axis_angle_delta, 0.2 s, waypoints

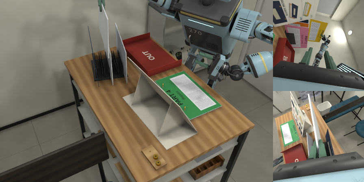R 660 -362 422, 43 45 -78, 77 -64 5, 5. L 488 150 225, 34 -90 27, -17 22 96, 40. Base. Camera 1614 572 1020, -60 -45 -66, -60 80 0

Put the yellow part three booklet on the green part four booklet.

right position: -0.9 3.6 2.7; rotation: 0.96 0.27 0.11 4.8; gripper: 0.0
left position: -0.2 -1.4 2.4; rotation: -0.34 -0.94 -0.05 8.7
base: 0.0 0.0 0.0
